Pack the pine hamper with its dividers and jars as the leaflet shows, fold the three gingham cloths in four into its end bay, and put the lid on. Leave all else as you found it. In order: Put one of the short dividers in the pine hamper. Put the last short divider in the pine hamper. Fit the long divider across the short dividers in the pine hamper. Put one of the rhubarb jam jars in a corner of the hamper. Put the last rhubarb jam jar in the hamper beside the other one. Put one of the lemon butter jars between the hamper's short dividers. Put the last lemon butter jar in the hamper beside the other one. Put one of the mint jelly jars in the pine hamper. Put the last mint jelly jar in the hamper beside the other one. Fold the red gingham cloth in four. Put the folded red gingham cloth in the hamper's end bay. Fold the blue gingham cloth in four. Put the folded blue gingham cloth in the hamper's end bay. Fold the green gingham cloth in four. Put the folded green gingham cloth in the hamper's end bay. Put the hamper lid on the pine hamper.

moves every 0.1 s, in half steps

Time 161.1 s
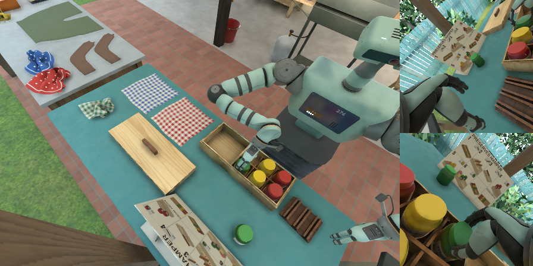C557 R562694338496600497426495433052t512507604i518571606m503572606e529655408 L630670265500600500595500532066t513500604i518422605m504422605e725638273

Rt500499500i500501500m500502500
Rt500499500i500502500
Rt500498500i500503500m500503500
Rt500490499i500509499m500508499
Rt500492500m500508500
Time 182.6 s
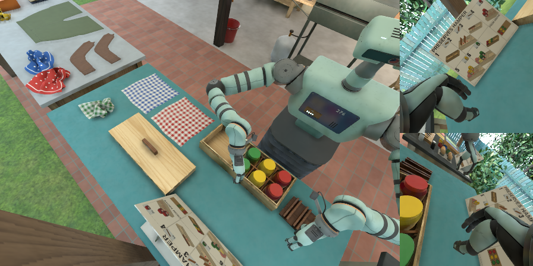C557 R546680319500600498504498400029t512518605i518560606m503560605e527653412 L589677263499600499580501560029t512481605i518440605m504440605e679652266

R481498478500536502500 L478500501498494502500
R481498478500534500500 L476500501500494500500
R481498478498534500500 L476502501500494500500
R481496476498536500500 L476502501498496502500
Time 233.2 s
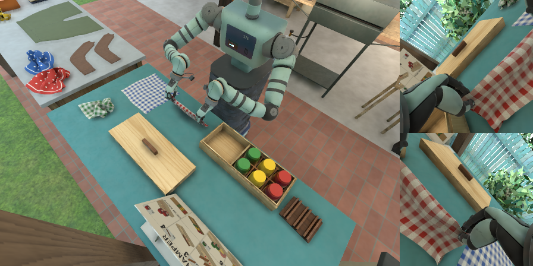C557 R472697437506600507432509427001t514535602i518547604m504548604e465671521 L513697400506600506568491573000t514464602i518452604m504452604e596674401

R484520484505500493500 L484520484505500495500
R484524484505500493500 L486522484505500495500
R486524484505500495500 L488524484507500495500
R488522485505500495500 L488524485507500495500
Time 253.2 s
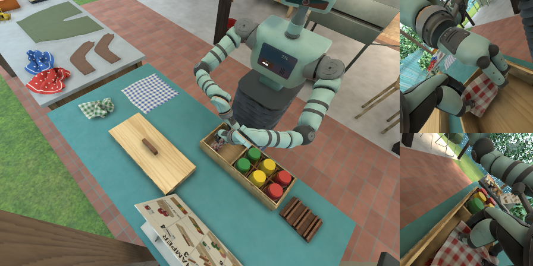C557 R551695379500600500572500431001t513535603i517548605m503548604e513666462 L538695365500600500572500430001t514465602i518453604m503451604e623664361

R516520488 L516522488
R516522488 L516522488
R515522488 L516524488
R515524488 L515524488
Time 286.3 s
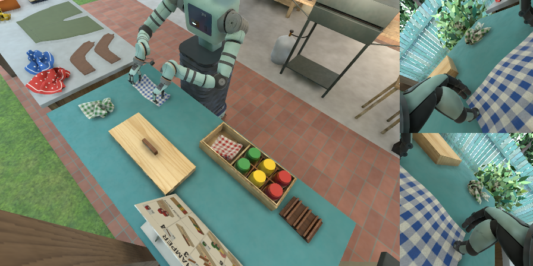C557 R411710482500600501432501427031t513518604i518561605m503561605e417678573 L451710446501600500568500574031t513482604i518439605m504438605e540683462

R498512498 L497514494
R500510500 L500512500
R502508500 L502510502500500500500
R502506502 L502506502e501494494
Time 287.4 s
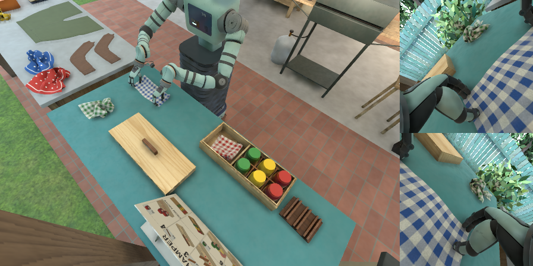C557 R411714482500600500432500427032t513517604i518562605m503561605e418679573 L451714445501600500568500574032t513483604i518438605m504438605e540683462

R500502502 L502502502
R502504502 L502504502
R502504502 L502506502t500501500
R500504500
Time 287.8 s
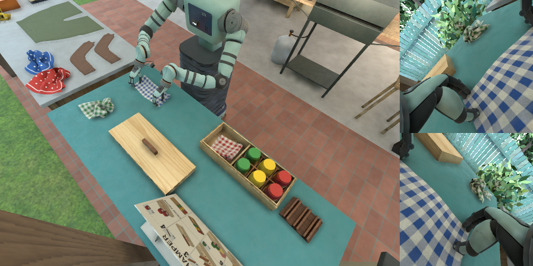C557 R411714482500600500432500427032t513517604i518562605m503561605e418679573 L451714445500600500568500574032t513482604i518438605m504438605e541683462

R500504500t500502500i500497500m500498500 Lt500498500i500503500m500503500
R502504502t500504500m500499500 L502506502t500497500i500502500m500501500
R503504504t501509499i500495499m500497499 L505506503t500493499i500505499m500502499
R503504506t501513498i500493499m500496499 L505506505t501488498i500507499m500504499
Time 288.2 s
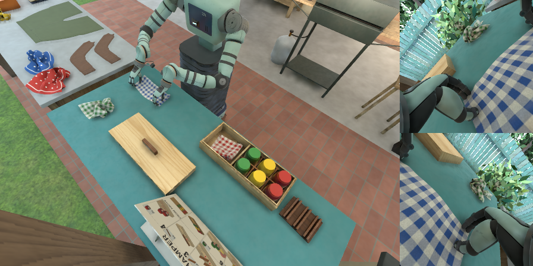C557 R411714483500600500432500427025t512521604i518558605m503559605e418679573 L451714446500600500568500574026t513479604i518441605m504440604e541683462

R503504506i500494499m500496499 L505504505i500507499
R503504504t501509498i500495499m500496500 L505504503t501491498i499506499m500503500
R505502503t501506499i500496499m500496500 L505504503t501494499i499506499m500503500
R505502505i500496499 L507502505t500496499
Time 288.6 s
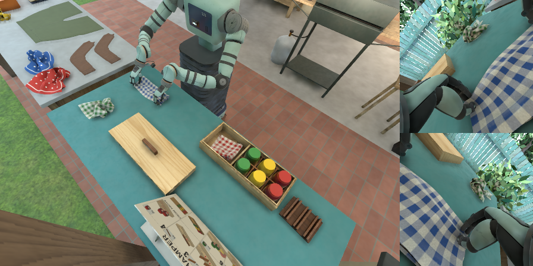C557 R412714483500600500432500427010t513531602i517552604m503555604e418680574 L452714447500600500568500574011t514469602i517446604m504444604e541684463

R505502505t500504499 L507502505t500496499i500504499m500503500
R505502505i500497500m500497500 L505504505i500504499m500503500
R505502505t500503499m500496499 L505502505t500498500i500503500
R505502505 L507502505t500498500i500503500
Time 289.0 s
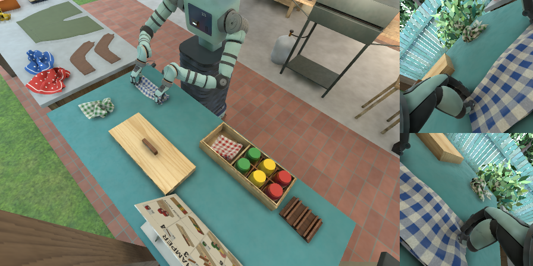C557 R413714484500600500432500427004t513534601i518549604m503552604e418680575 L453714448500600500568500574005t514466601i517450603m504448604e542684463

R507502505t501503500i500498500m500497500 Lt500498500i500503500m500501500
L505504503t500498500m500502500
R505504503i500497499m500498500
Rt500503500i500496499m500498500 Lt500497499i500503499m500502500
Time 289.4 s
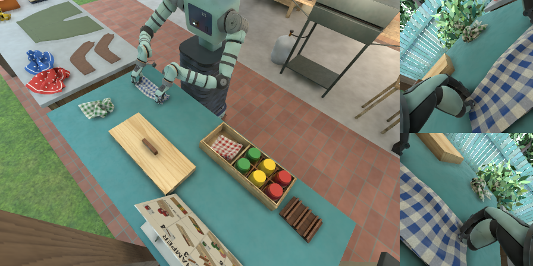C557 R413714485500600500432500427001t513536601i518548604m503550604e418680575 L453714448500600500568500574003t514465602i517451604m504449604e542684463

R502504502m500498500 Lm500502500
Rm500498500
Rt501504499i499496499m500497500
Ri499495499 Li500503500
hold
Rm500497499 Lt500497499m500502500
R502500502t501505498i500495498 L502500502t500496499i500504499
R502496502m500497499 L502496502
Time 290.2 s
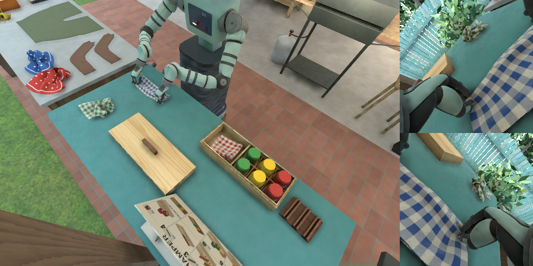C557 R413714485500600500432500427000t513535602i517547604m503549604e418680575 L453714448500600500568500574001t514465602i517452604m504450604e542684463

R502486502 L502486500m500502500
R503474504 L502474502
R503466504 L502466502t500495499i500504499
R502462502 L502462502
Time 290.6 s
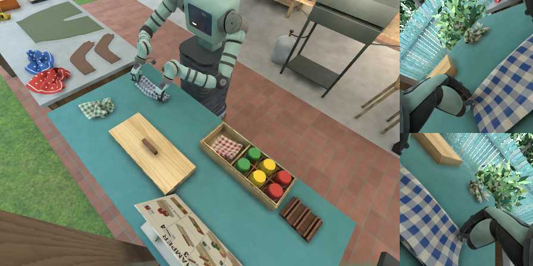C557 R413709485500600500432500427000t513535602i517547604m503548604e418680575 L453709448500600500568500574000t514465602i517453604m504452604e542684463

R500456500502498500500 L502456500m500502500
R498450498 L500450498t500494498i500505498
R498450498 L498450498m500503499
R498448498 L498448498
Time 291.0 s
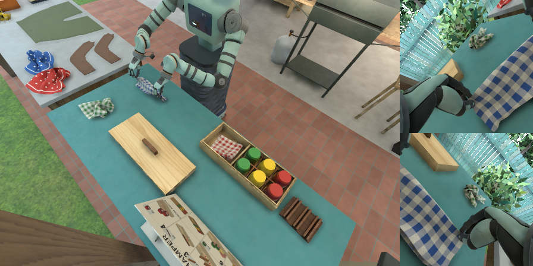C557 R413699484500600501433501426000t513535602i517547604m503548604e416677572 L453699447500600500568500574000t514465603i518453604m504452605e539682462

R498446500 L500446498e482480486
R498446500 L500448498
R498450500 L500448498
R498452498 L500452498
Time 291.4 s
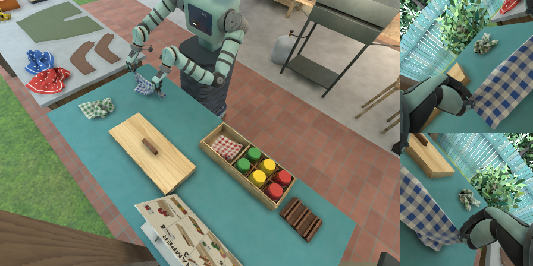C557 R412688484500600501433501426000t513535602i517547604m503548604e414673569 L452688447500600500568500574000t514465603i518453604m503453604e535678459

R500464500 L500464498
R500476500 L500476500
R500486500
hold
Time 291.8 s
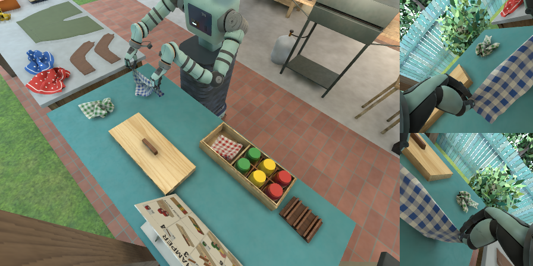C557 R412684484500600501433501426000t513535602i517547604m503548604e413671567 L452684446501600500568500574000t514465603i518453604m503453604e533676459

hold
hold
hold
L502496502
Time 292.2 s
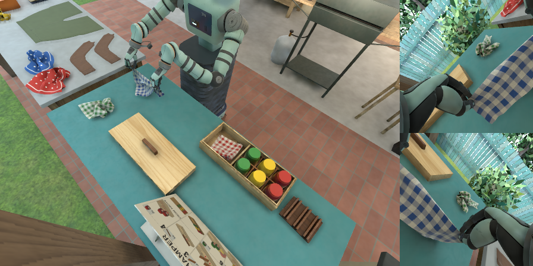C557 R412684484500600501433501426000t513535602i517547604m503548604e413671567 L452684446501600500568500574000t514465603i518453604m503453604e533676459

hold
hold
hold
hold
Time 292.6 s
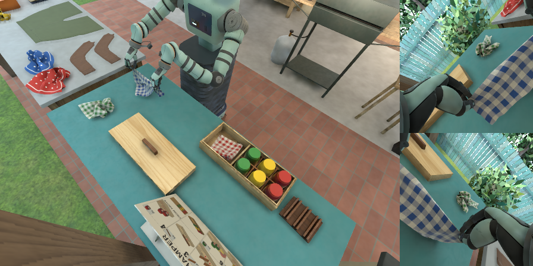C557 R412684484500600501433501426000t513535602i517547604m503548604e413671567 L452684446501600500568500574000t514465603i518453604m503453604e533676459

hold
R498502498 L498502498502500500500
R493508495 L493508493
R488514487502502498500 L488518485502500498500
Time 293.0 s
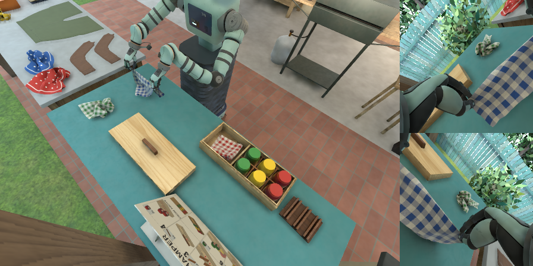C557 R410686483501600501432501426000t513535602i517547604m503548604e413671567 L451685445501600501568498574000t514465603i518453604m503453604e532676459

R483522482 L483524480502500498500
R481526478502500498500 L481528478504500497500
R479528479502500498500 L479530477504502497500
R479528481502500498500 L479530479504500497500
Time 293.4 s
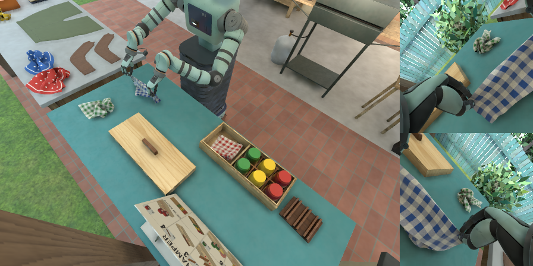C557 R406692478503600503432505427000t513535602i517547604m503548604e414671564 L446693440504600504568494573000t514465603i518453604m503453604e530675458

R481528480502500498500 L483532480504500497500
R483530482502500498500 L483532482504500497500
R484530484502500498500 L483532482
R484530484502500498500 L486532484504500497500
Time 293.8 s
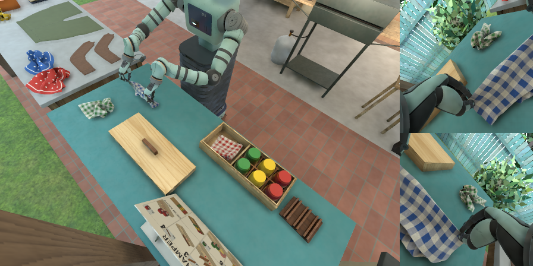C557 R402700473505600506432508427000t513535602i517547604m503548604e415670562 L442701436506600507568491573000t514465603i518453604m503453604e528673458

R486530486502500498500 L488532485504500497500
R488530487 L488532487504500497500
R490528489500500500500 L490530489
R493524493 L493526491502500498500
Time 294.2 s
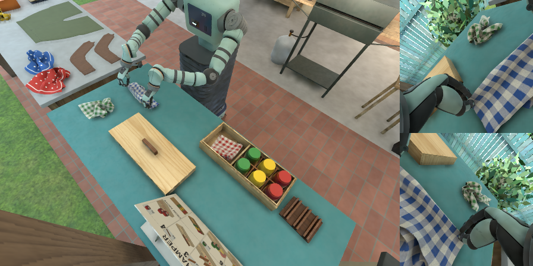C557 R399707470507600507432510427000t513535602i517547604m503548604e417670559 L439708433509599510567487573000t514465603i518453604m503453604e525672459

R493520495500500500500 L495522495502500498500
R495514497 L497514496502500500500
R500508498 L498508498502500500500
R500502500 L500502500
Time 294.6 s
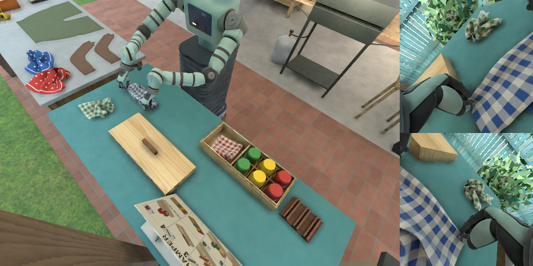C557 R398710469507600507432510427000t513535602i517547604m503548604e418670558 L438712432510599512567485572000t514465603i518453604m503453604e523671460

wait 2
R502496502
Li499505499
Lt500500499i499500500m500498500
L500496500t499511502i500492501m500490501
L500494498t499518502i500486501m500486501
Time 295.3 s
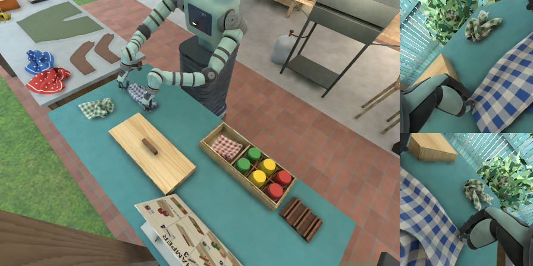C557 R398710469507600507432510427000t513535602i517547604m503548604e418670558 L438712432510599512567485573001t514466602i517452604m503452604e522671460

L500494498t499517502i501486501m500488501
L500494498i500492500
L498492498498500500500
L498490498
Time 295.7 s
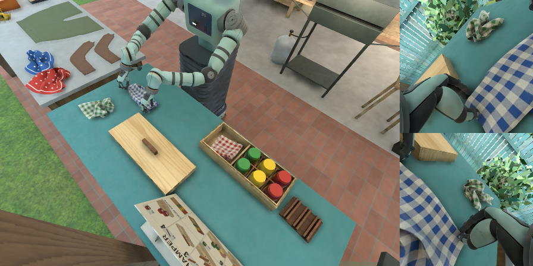C557 R398710469507600507432510427000t513535602i517547604m503548604e418670558 L438711431510599511567485573033t512483605i518438605m503438605e522670460

R502496502 L498486500498500502500
L500480500497500505500t500501500i500499500m500499500
L502474500495500505500
R500496502 L500472502495500505500
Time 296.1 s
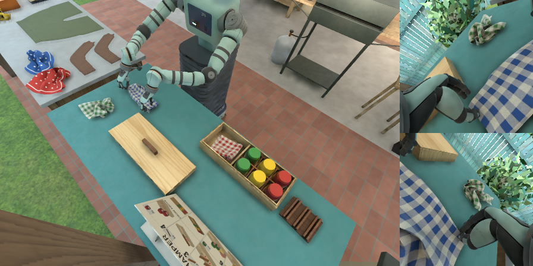C557 R398710469507600507432510427000t513535602i517547604m503548604e418670558 L437708430508599508567488573034t512484605i517437605m503437606e522670459

R497496506 L499474506495500505500
R488496514 L493482511495500505500i500501500
R482496519 L488490516495500505500
R479496521 L485494520
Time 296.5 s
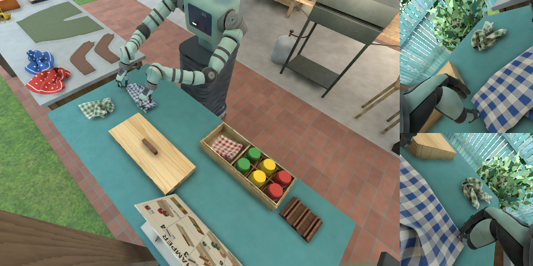C557 R396710471507600507432509427000t513535602i517547604m503548604e416670560 L436704431505600505568493573035t512484605i517438605m503437606e522671460

R477498521502500500500 L485498522496500503500t500499500
R477498521 L485498520497500505500
R479496521 L485498520497500505500
R484496516e489492512 L488498516
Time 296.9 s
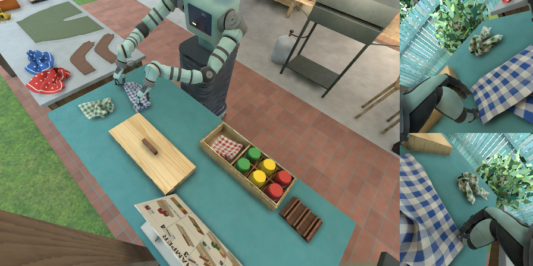C557 R390710476507599508432510427000t513535602i517547604m503548604e414670563 L431705436502600502568497573034t512484605i517438605m503437606e520671462

R489496512 L493498511
R495496507 L497496506
hold
hold
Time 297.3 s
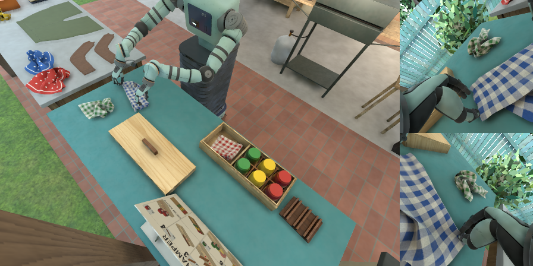C557 R388710477507599508432510427000t513535602i517547604m503548604e413669565 L430705437502600502568498574033t512483605i517438605m503437606e519671462

hold
L498498498498504502500t500495500i500504500m500506500
L489500493498508502500
L480504489498514500500i500504500
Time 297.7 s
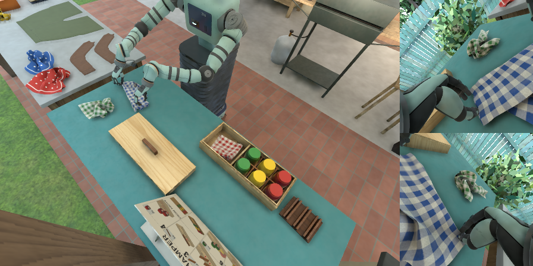C557 R388710477507599508432510427000t513535602i517547604m503548604e413669565 L428705436501600501571499570025t513480605i517441605m503442606e518670462

L474506487500518500500t500496499m500501499
L470506486500520502500t500499500m500501500
L470508484499520504500t500497500i500501500m500502500
L476508487499516504500t501494498i500504499m500503499
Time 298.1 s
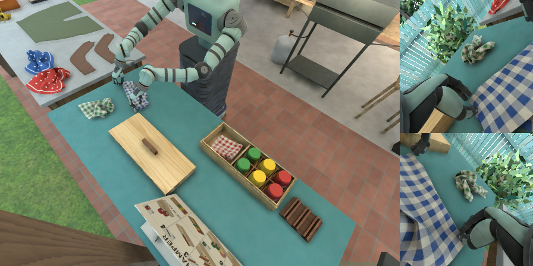C557 R388710477507599508432510427000t513535602i517547604m503548604e413669564 L421708432500600500580500559021t513477604i517443605m503444605e513665462

L483508490498514502500t500501500i500501500m500500499
L491510495498510502500m500499500
L498510498
L502510500500502500500
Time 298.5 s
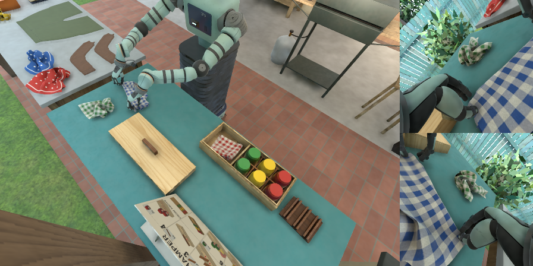C557 R388710477507599508432510427000t513535602i517547604m503548604e413669565 L419711431499600500584501555021t513478604i517444605m503444605e511663463

L502508502i500499500
L502508502
L504506501
L505504503
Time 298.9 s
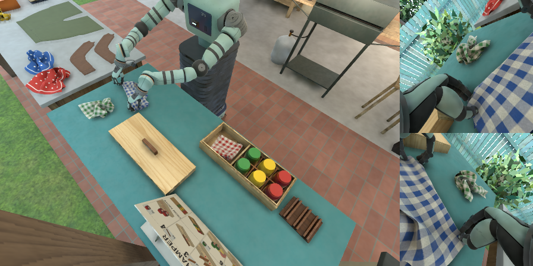C557 R388710477507599508432510427000t513535602i517547604m503548604e413669565 L419713431500600500584500554022t513478604i517443605m503443605e510663464

L503502504
L502500502
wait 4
L504500501
hold
Lt500497500i500502500m500502500
L505500503i500501500m500501500
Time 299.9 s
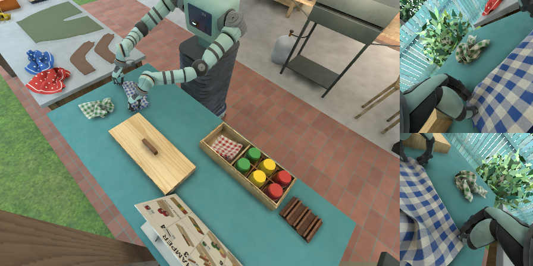C557 R388710477507599508432510427000t513535602i517547604m503548604e413669564 L419714431500600500584500554021t513477604i517444605m503444605e510663464

L506500503t501493498i500504499m500502499
L508500503t500496500i500504500m500504500
L509500505
Lt500499501i500503501m500504501
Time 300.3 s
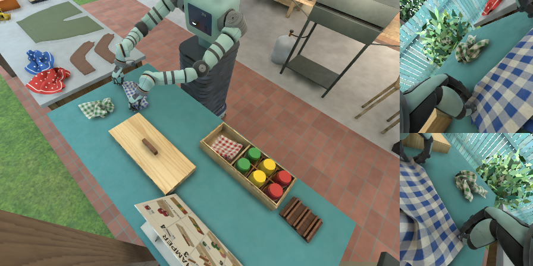C557 R388710477507599508432510427000t513535602i517547604m503548604e413669564 L419714432500600500584500554012t512472604i517448605m503447605e511664464

L506500503t500498500i500504500m500504500
L508500503t500498501i500505500m500505500
L508500503t500498501i500505500m500505500
L506500503t500498501i500505500m500505500
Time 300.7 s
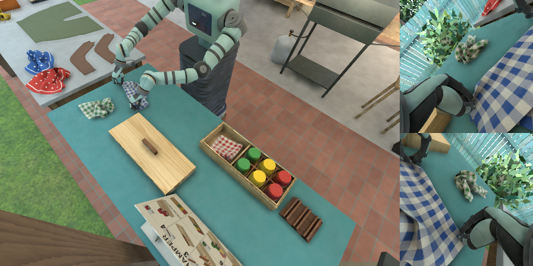C557 R388710477507599508432510427000t513535602i517547604m503548604e413669564 L420714432500600500584500554003t513468604i517452605m503453605e512665463

Lt500497500i500505500m500505500
Lt500496500i500506499m500505500
Li500507498m500506499
Li500507498m500506499
